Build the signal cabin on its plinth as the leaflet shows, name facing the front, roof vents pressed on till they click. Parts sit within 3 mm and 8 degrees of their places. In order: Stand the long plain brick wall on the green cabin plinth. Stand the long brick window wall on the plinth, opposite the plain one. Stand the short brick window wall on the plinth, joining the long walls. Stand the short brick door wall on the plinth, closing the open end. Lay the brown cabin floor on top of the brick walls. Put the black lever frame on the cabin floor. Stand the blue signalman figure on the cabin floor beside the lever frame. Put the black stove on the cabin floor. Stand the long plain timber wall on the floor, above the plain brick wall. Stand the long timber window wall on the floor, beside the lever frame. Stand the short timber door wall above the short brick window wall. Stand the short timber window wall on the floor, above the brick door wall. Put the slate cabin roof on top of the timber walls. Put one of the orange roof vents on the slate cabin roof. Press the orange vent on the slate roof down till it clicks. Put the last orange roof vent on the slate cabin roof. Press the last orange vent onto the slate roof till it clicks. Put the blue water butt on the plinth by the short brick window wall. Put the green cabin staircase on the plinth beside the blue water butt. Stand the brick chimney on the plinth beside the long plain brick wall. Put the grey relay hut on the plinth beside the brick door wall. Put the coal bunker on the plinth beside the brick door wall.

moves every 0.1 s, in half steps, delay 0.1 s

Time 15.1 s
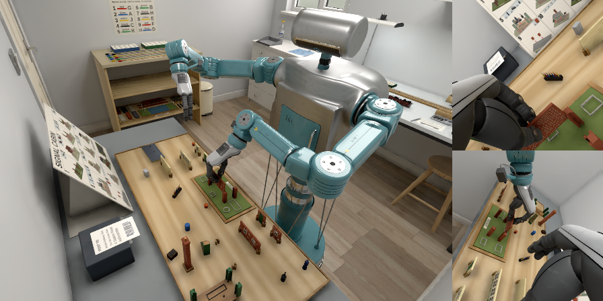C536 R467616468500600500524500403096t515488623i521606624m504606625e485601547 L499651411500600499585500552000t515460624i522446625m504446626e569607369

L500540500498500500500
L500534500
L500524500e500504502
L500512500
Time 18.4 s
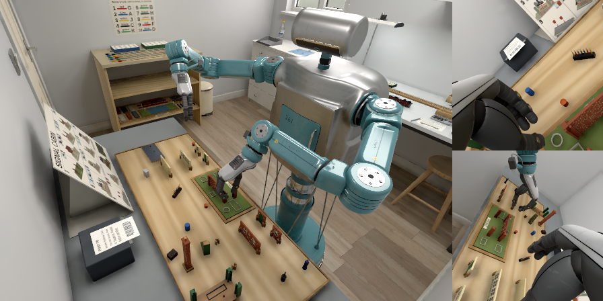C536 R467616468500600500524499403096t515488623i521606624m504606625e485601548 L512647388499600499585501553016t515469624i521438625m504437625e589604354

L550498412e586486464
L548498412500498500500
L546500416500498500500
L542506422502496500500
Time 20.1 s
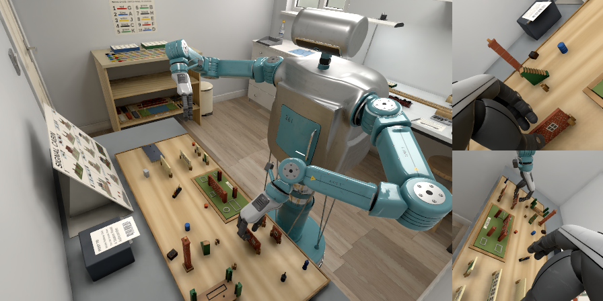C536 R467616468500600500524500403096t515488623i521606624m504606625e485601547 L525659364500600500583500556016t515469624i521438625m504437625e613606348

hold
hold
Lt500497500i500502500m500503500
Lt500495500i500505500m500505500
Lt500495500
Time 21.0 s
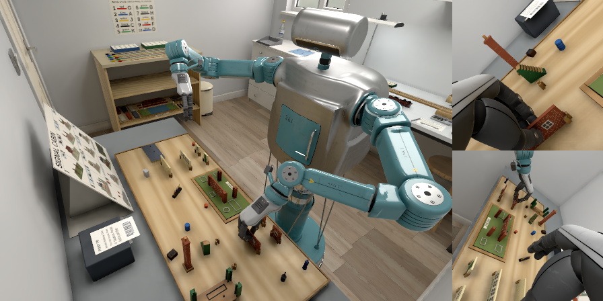C536 R467616468500600500524500403096t515488623i521606624m504606625e485601547 L525660364500600500583500556002t515462625i521445626m504445626e613607348

Lt500495498i500503499m500501499
Lt501490496i500505497m500502498
L500502500t502485494i500507496m500503497
Lt501487495
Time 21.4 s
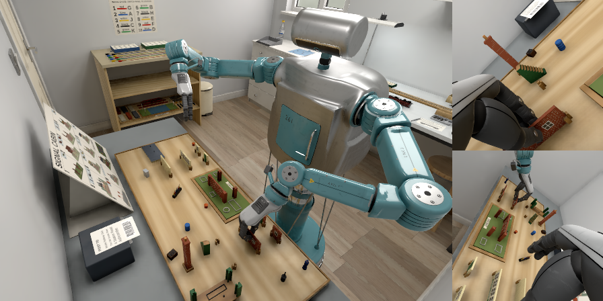C536 R467616468500600500524500403096t515488623i521606624m504606625e485601547 L525660364500600500583500556000t515461624i521446626m504445625e613607348

Li499509497m500505498
Lt501488496
hold
hold
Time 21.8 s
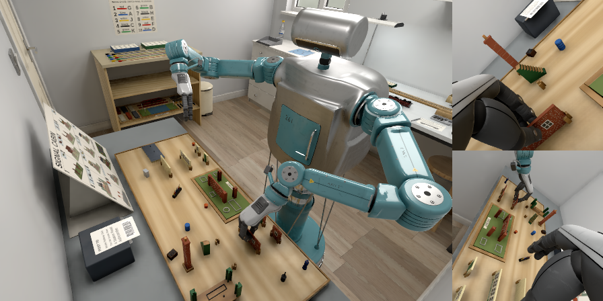C536 R467616468500600500524500403096t515488623i521606624m504606625e485601547 L525660364500600500583500556000t515460624i521446626m504446625e613607348

L500480500
L498460504
L491450526
L483452555
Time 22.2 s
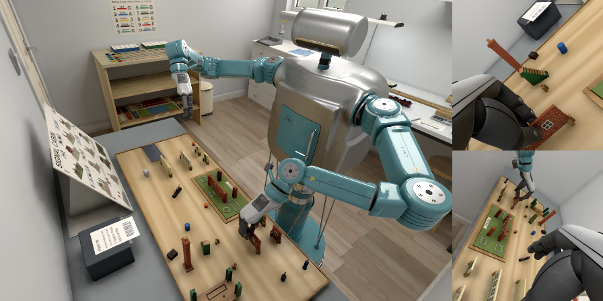C536 R467616468500600500524500403096t515488623i521606624m504606625e485601547 L525655365500600500583500556000t515460624i521446626m504446625e611605348

L474456581500500502500
L469464597500500504500e425492516
L467470600500500504500
L467472602502500502500
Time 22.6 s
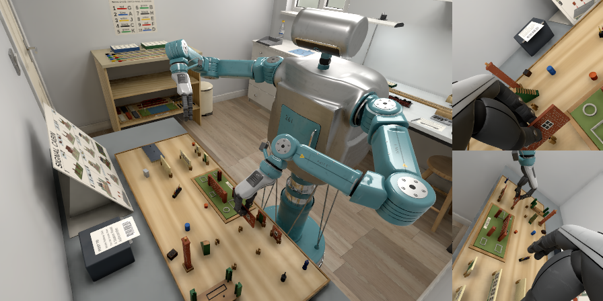C536 R467616468500600500524500403096t515488623i521606624m504606625e485601547 L519646382497600500583502556000t515460624i521446626m504446625e596603351

L467474604502500504500
L467476604e410494548
L467482600502500504500e413492554
L469488595
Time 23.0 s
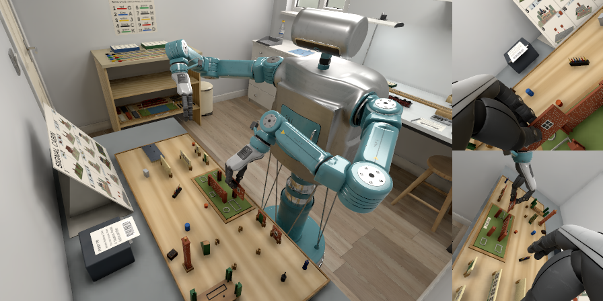C536 R467616468500600500524500403096t515488623i521606624m504606625e485601547 L512641404495600501583504556000t515460624i521446626m504446625e578602361

L478506571500502502500
L486516543500502502500
L495516518
hold
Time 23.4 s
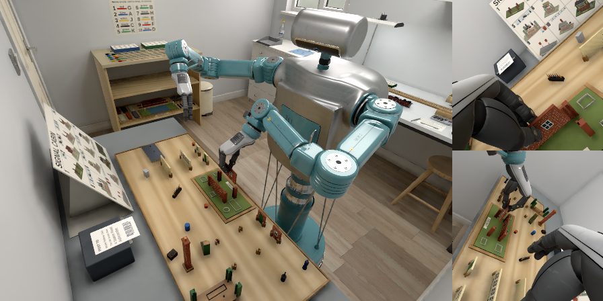C536 R467616468500600500524500403096t515488623i521606624m504606625e485601547 L508642417494600501583505555000t515460624i521446626m504446625e570604368

L500502500
hold
hold
L500506500
L500512500502500500500
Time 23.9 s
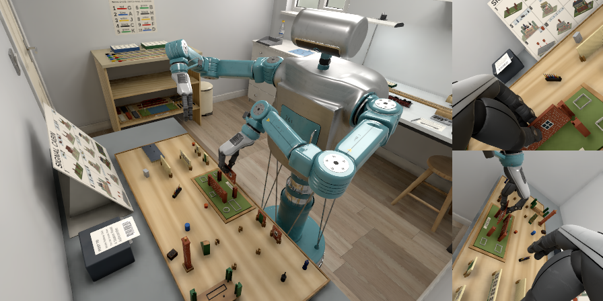C536 R467616468500600500524500403096t515488623i521606624m504606625e485601547 L508643417494600501583505555000t515460624i521446626m504446625e570605368

L500512500
L500510500
L500508500
L500508500
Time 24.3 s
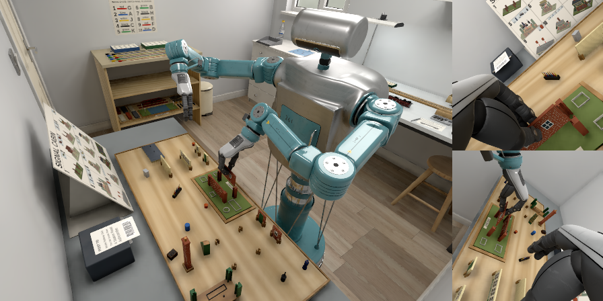C536 R467616468500600500524500403096t515488623i521606624m504606625e485601547 L508645417494600502583504555000t515460624i521446626m504446625e570606368

L502504498
L502502498
L500502500496500498500
L498506502494500496500
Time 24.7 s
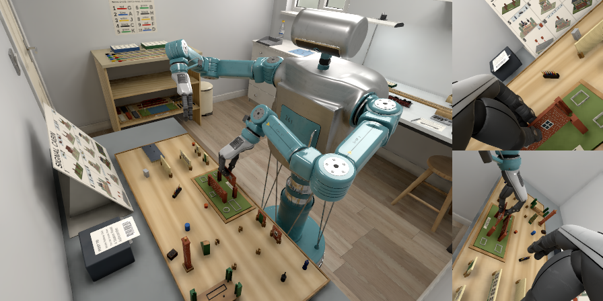C536 R467616468500600500524500403096t515488623i521606624m504606625e485601547 L508646417494600502583504555000t515460624i521446626m504446625e570606368

L498508504494500496500
L498508504494500498500
hold
hold
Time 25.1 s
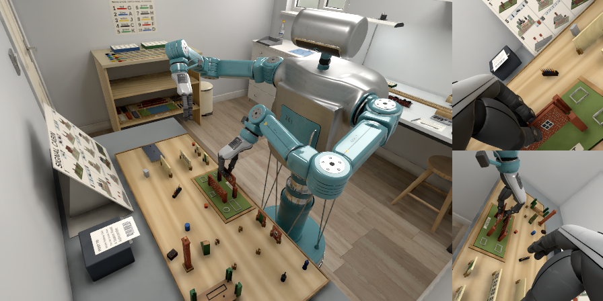C536 R467616468500600500524500403096t515488623i521606624m504606625e485601547 L508648417496600498583504555000t515460624i521446626m504446625e568606370

L500500500
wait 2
L500516500
L500530500
L500540500
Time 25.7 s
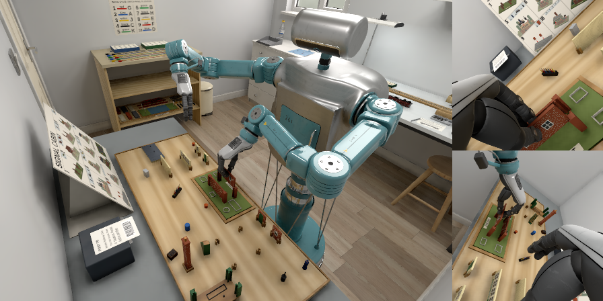C536 R467616468500600500524500403096t515488623i521606624m504606625e485601547 L507650418496600498583505555000t515460624i521446626m504446625e569608370

L500540500e506514500
L500534500
L500524500
hold
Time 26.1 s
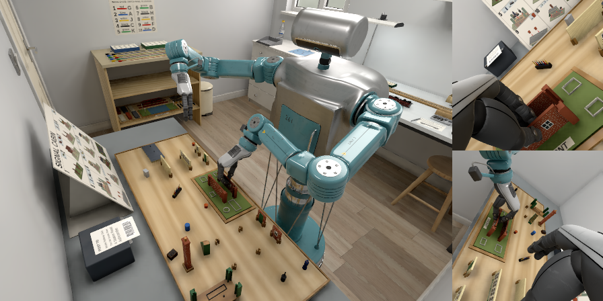C536 R467616468500600500524500403096t515488623i521606624m504606625e485601547 L507657417496600498583505555000t515460624i521446626m504446625e570611370

L500504500
hold
hold
Lt500494498i500505498m500502499
Lt500501500i500501500m500501500
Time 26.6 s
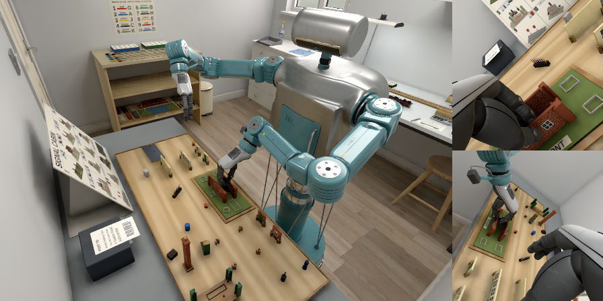C536 R467616468500600500524500403096t515488623i521606624m504606625e485601547 L507658418496600498583505555000t515460624i521446626m504446625e570611370

Li500499500m500499500
Lt500501500i500498500m500498500
Lt500501500i500497500m500497500
Lt500502500i500497500m500497500
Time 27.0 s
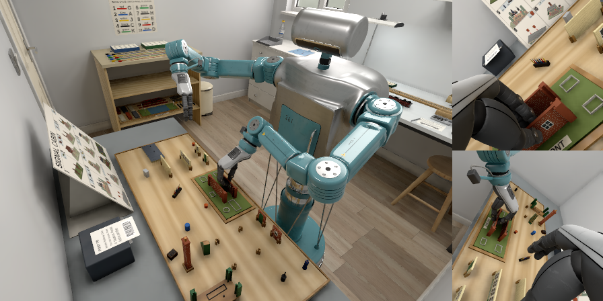C536 R467616468500600500524500403096t515488623i521606624m504606625e485601547 L507658418496600498583505555004t515463625i521444626m504444625e570611370

Lt500505500i500495500m500495500
hold
hold
hold
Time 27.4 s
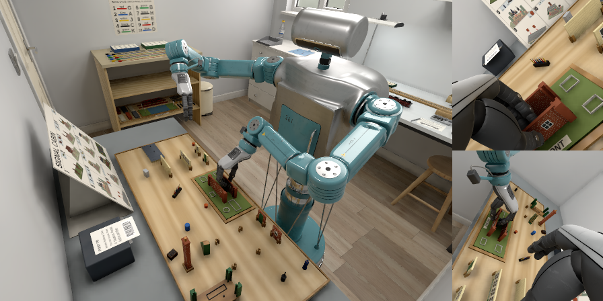C536 R467616468500600500524500403096t515488623i521606624m504606625e485601547 L507658418496600498583505555013t515467625i521439626m504439625e570611370

L500492500
L500478500
L500468500
L500468500
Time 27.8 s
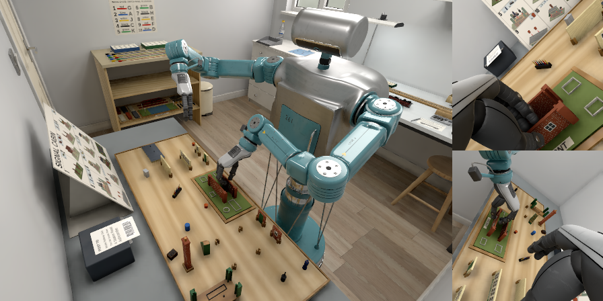C536 R467616468500600500524500403096t515488623i521606624m504606625e485601547 L508655418496600498583505555013t515467625i521439626m504439625e569610370

L500476500
L500488500
L500496500
hold
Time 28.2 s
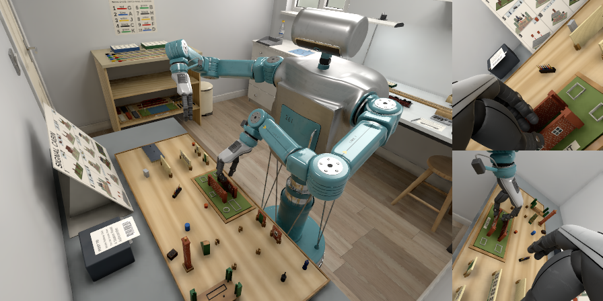C536 R467616468500600500524500403096t515488623i521606624m504606625e485601547 L508651417496600498583505555013t515467625i521439626m504439625e569608370

hold
L511490487t500501500i500499500m500499500
L524480469
L541480444502500498500e551482450
L556486423e575482438
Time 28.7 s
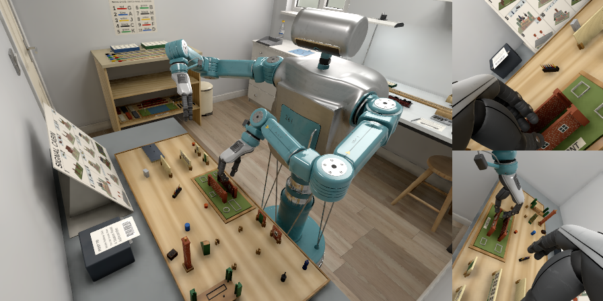C536 R467616468500600500524499403096t515488623i521606624m504606625e485601547 L511649413496600498583505555015t515468624i521438626m504438625e575606364

L564492411e593486435
L566498411500500498500e605490439
L567500409500500496500e611488447
L567500409e618486458
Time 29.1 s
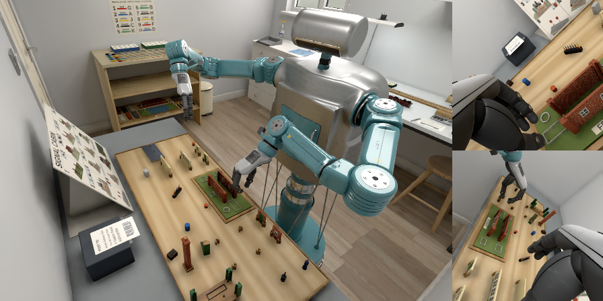C536 R467616468500600499524499403096t515488623i521606624m504606625e485601547 L524647395497600499584503555015t515468624i521438626m504438625e596604351

L567500409502498498500e622482468
L566500411502498498500
L566502411
L560506417500500496500
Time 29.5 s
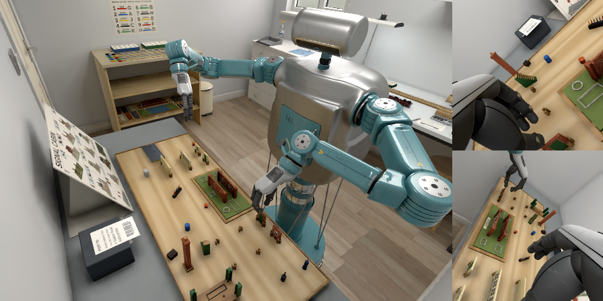C536 R467616468500600500524499403096t515488623i521606624m504606625e485601547 L538647376498600500583502556015t515468624i521438626m504438625e622600346

L547512436
L530516459
L513512481
L504504494
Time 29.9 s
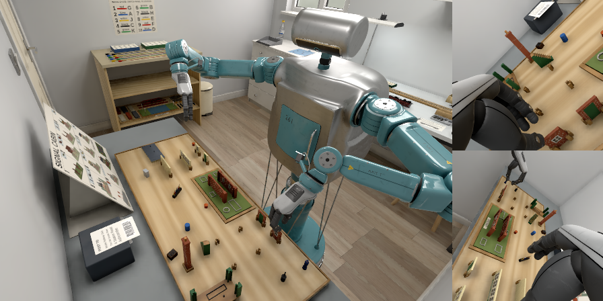C536 R467616468500600500524499403096t515488623i521606624m504606625e485601547 L547650364500600500583500556015t515468624i521438626m504438625e635599347

hold
L500500500
hold
L498506504
L494516510
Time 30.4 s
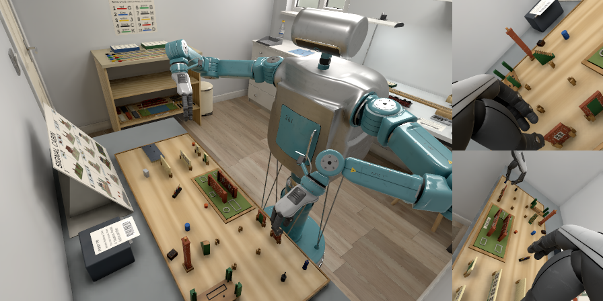C536 R467616468500600500524500403096t515488623i521606624m504606625e485601547 L547650364500600500583500556015t515468624i521438626m504438625e634599347

L491530516
L491538516
L495540512
L498534506
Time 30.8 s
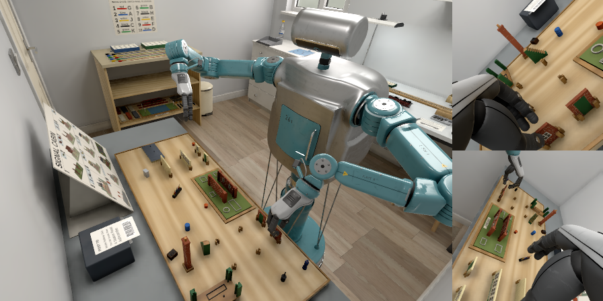C536 R467616468500600500524500403096t515488623i521606624m504606625e485601547 L545657367500600500583500556015t515468624i521438626m504438625e631602347

L500524502
hold
hold
L500500500
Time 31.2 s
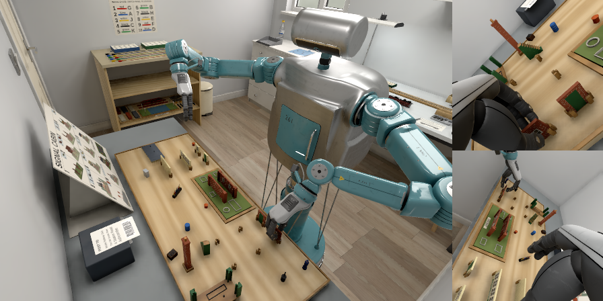C536 R467616468500600500524500403096t515488623i521606624m504606625e485601547 L545661368500600500583500556015t515468624i521438626m504438625e631604347

Lt500494500i500506500m500505500
hold
Li500507500m500505500
Lt500495500i500507500m500506500
Lt500495500i500506499m500505500
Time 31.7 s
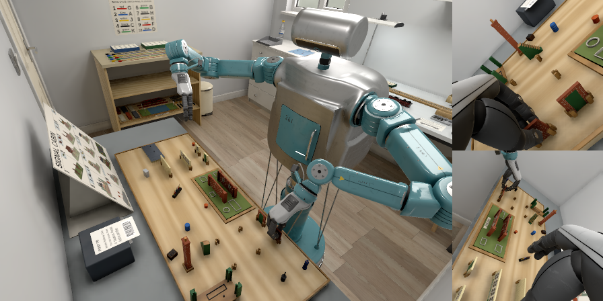C536 R467616468500600500524500403096t515488623i521606624m504606625e485601547 L545661367500600500583500556003t515462625i521445627m504444626e631604347

Lt500498500i500503499m500506500
Lt501495498i499506498m501501499
Lt501489496i499508497m501502498
Lt502485494i499511496m501503497
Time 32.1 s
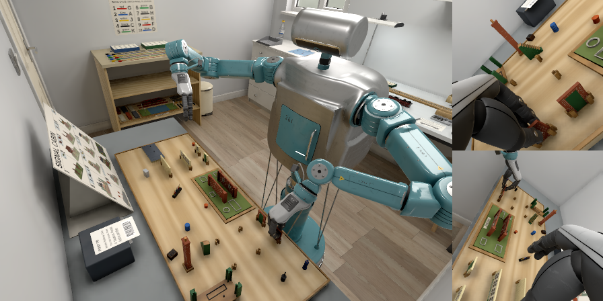C536 R467616468500600500524500403096t515488623i521606624m504606625e485601547 L545661367500600500583500556000t515462625i521447626m504446626e631604347

Li499510496
Lt501487495
hold
hold
L500480500
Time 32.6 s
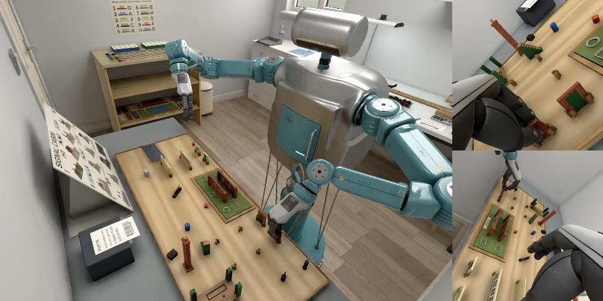C536 R467616468500600500524500403096t515488623i521606624m504606625e485601547 L545661367500600500583500556000t515461624i521447626m505446625e631604347

L498460502500502500500
L492440510500510500500
L483432517498520500500e486468495
L475442527498528500500e478474495
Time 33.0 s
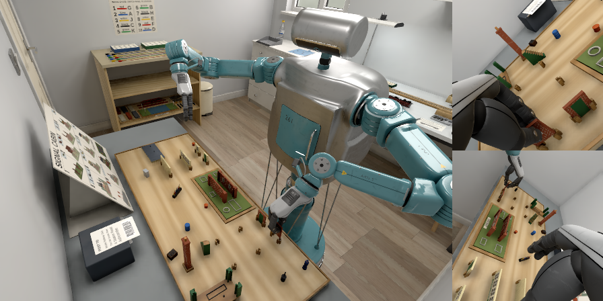C536 R467616468500600500524500403096t515488623i521606624m504606625e485601547 L544652369500600500586500552000t515461624i521447626m505446625e630600347

L470460533498532500500
L475478529498534500500
L481486521498536500500
L481490519498536500500
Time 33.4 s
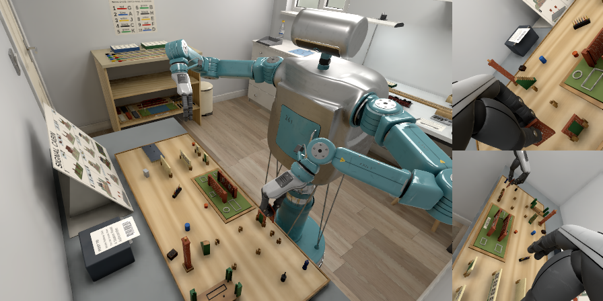C536 R467616468500600500524500403096t515488623i521606624m504606625e485601547 L539644375500600498595501530000t515461624i521447626m505446625e626598346

L481492521498536502500
L479494523498538502500
L477494527498538502500
L472494531498538502500
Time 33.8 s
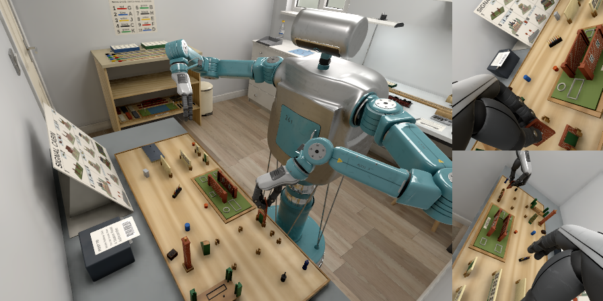C536 R467616468500600500524500403096t515488623i521606624m504606625e485601547 L535642379498600496600502503000t515461624i521447626m505446625e623597346

L468494534498536502500
L468494534498536502500
L468494534498538502500
L468494532498538502500e460494504
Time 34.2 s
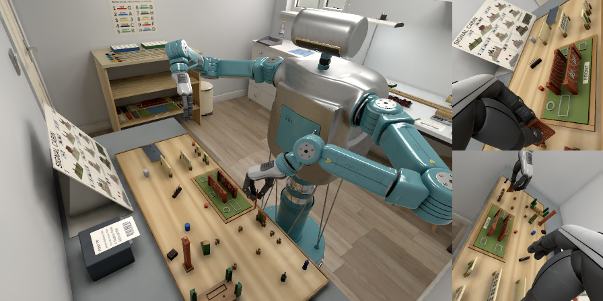C536 R467616468500600500524500403096t515488623i521606624m504606625e485601547 L528641386496600495597503477000t515461624i521447626m505446625e615598346

L470494533498536502500e462492504
L472496531498536502500
L475498529500538502500
L477498525500538504500
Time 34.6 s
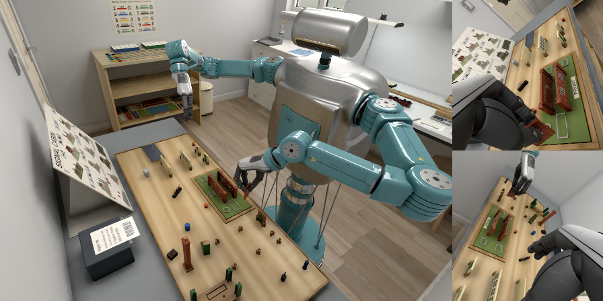C536 R467616468500600500524500403096t515488623i521606624m504606625e485601547 L522640393494600495587503451000t515461624i521447626m505446625e607597347

L481498523500536504500
L483498519498536502500
L483500517498536502500t503487495
L477504525500534502500
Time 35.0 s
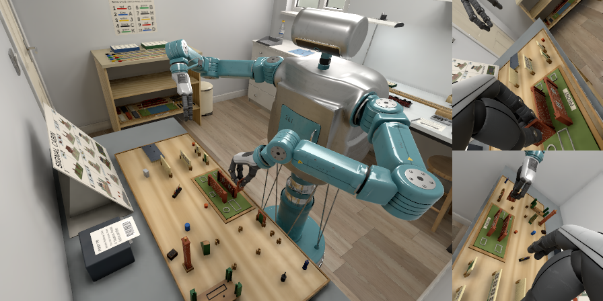C536 R467616468500600500524500403096t515488623i521606624m504606625e485601547 L518640398491599496571504430000t515461624i521447626m505446625e601598349

L472508531500528502500
L473518529498520502500
L479524523498514502500
L489518511
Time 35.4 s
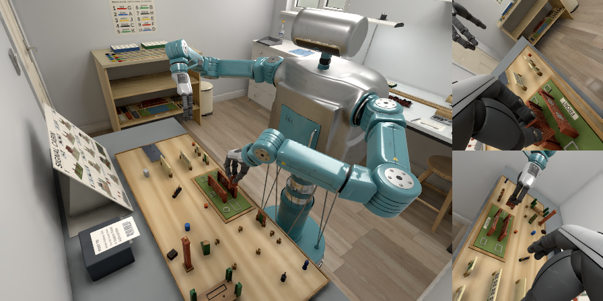C536 R467616468500600500524500403096t515488623i521606624m504606625e485601547 L512642403489599497557504418000t515461624i521447626m505446625e592601352

hold
L500500500
hold
hold
L500502500502498500500
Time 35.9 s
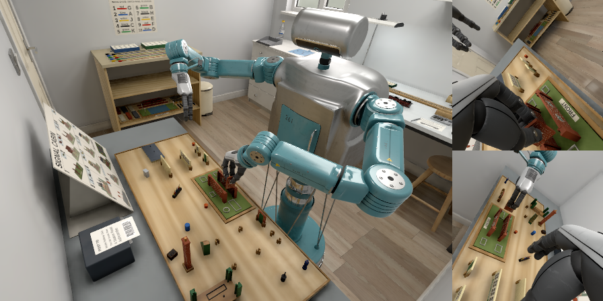C536 R467616468500600500524500403096t515488623i521606624m504606625e485601547 L512644404488599498555504417000t515461624i521447626m505446625e592602353

L500506500506496500500
L500508500506494500500
L500508500504494500500
L500508500502496500500
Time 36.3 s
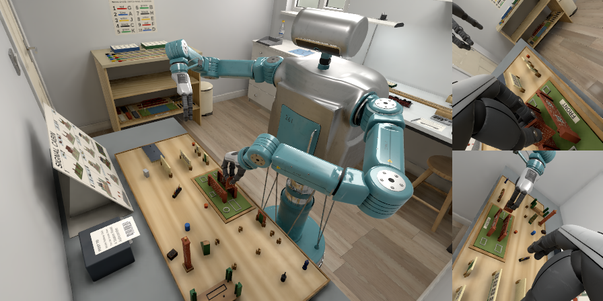C536 R467616468500600500524500403096t515488623i521606624m504606625e485601547 L511645404488599500558507419000t515461624i521447626m505446625e593603352

L500508500
L500508500
L500506500
hold
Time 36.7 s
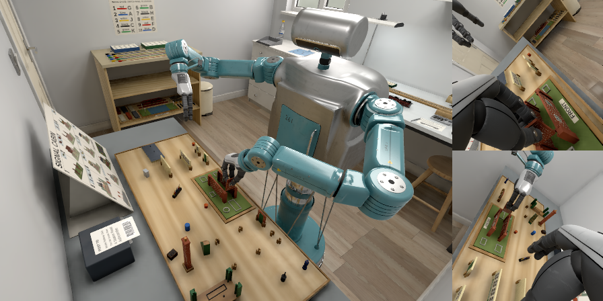C536 R467616468500600500524500403096t515488623i521606624m504606625e485601547 L511647404488599501559508419000t515461624i521447626m505446625e593604352

L502502502502500498500
L500504500504500492500e494494502
L496504496507500488500
L492506496509500488500
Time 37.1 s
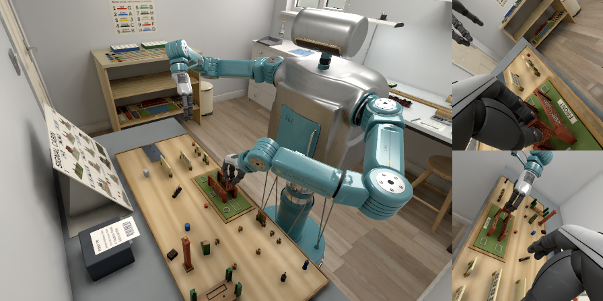C536 R467616468500600500524500403096t515488623i521606624m504606625e485601547 L512647404492600503559507420000t515461624i521447626m505446625e592603353

L494508498506500490500
hold
hold
L500500500
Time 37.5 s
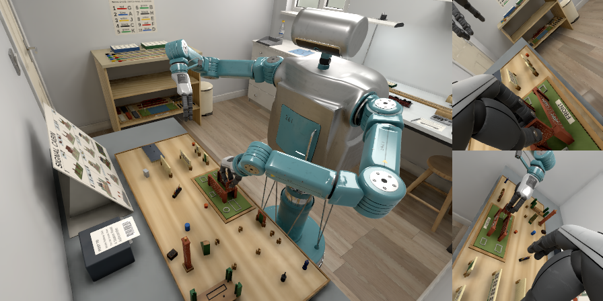C536 R467616468500600500524500403096t515488623i521606624m504606625e485601547 L511648404497600506559507420000t515461624i521447626m505446625e590604354

hold
L498500500502500500500
hold
L500500500
L500508500
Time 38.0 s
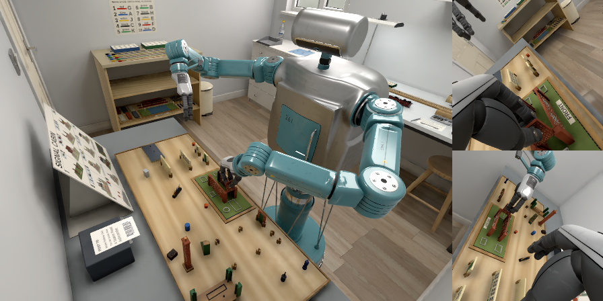C536 R467616468500600500524500403096t515488623i521606624m504606625e485601547 L511648404497600507559508420000t515461624i521447626m505446625e590604354

L500522500
L500534500
L500542500502500500500
L500538500
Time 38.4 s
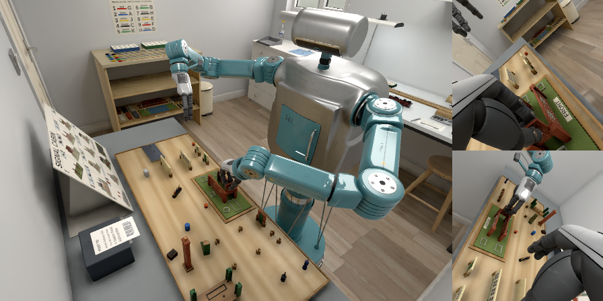C536 R467616468500600500524500403096t515488623i521606624m504606625e485601547 L511653404497600507559508420000t515461624i521447626m505446625e591608354

L500530500
L500518500
hold
hold
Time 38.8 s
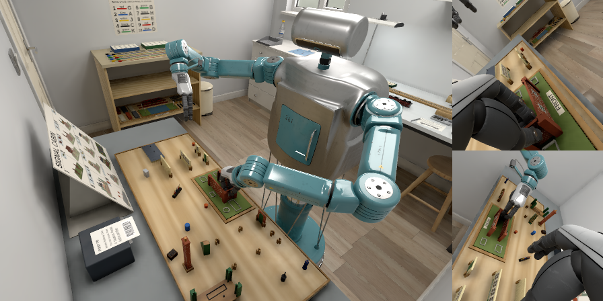C536 R467616468500600500524500403096t515488623i521606624m504606625e485601547 L511659404497600508559508420000t515461624i521447626m505446625e591610355

hold
Lt501494498i500505498m500502499
Lt500501500i500501500m500501500
Li500499500m500499500
Lt500501500i500498500m500498500
Lt500501500i500497500m500497500
Lt500502500i500497500m500497500
